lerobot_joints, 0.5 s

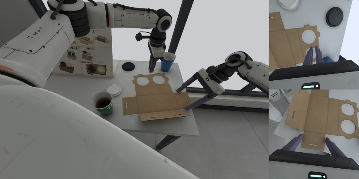R joints 81 16 -91 54 -67 83 -93, 524 -47 16, -28 37 -88, 80 60 0, 105. L joints 100 25 -107 71 98 -80 -9, 585 183 80, 8 6 -100, 79 60 10, 12. Torso joints 288. Base. Head 30 52. Camera 135 38 470, 54 31 -79, 50 -87 0
{"right_j1.pos": 81.3, "right_j2.pos": 16.4, "right_j3.pos": -91.0, "right_j4.pos": 53.8, "right_j5.pos": -66.6, "right_j6.pos": 82.8, "right_j7.pos": -92.8, "right_grip.pos": 82, "left_j1.pos": 100.5, "left_j2.pos": 25.4, "left_j3.pos": -107.3, "left_j4.pos": 71.0, "left_j5.pos": 97.6, "left_j6.pos": -80.3, "left_j7.pos": -8.8, "left_grip.pos": 9, "t1.pos": 288.0, "forward.pos": 0.0, "left.pos": 0.0, "turn_left.pos": 0.0, "pan.pos": 30.0, "tilt.pos": 51.8}

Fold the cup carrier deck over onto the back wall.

{"right_j1.pos": 81.3, "right_j2.pos": 16.4, "right_j3.pos": -91.0, "right_j4.pos": 53.9, "right_j5.pos": -66.6, "right_j6.pos": 82.7, "right_j7.pos": -92.8, "right_grip.pos": 77, "left_j1.pos": 93.7, "left_j2.pos": 21.4, "left_j3.pos": -107.4, "left_j4.pos": 55.3, "left_j5.pos": 94.4, "left_j6.pos": -76.1, "left_j7.pos": -19.0, "left_grip.pos": 9, "t1.pos": 288.0, "forward.pos": -0.2, "left.pos": 0.0, "turn_left.pos": 0.0, "pan.pos": 29.9, "tilt.pos": 51.8}
